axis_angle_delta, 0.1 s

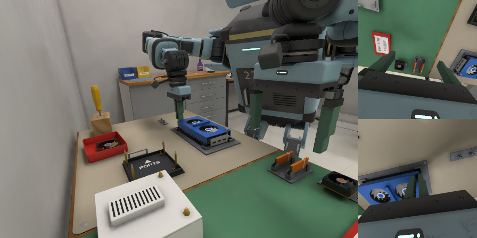R 430 -215 62, 1 0 -100, -35 -94 0, 8. L 571 173 138, 0 -1 -100, -35 -94 0, 110. Base. Camera 912 239 274, -69 -65 -32, -67 74 -6

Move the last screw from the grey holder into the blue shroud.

right position: -0.1 0.0 -0.4; gripper: 0.0
left position: 0.0 0.0 0.0
base: 0.0 0.0 0.0
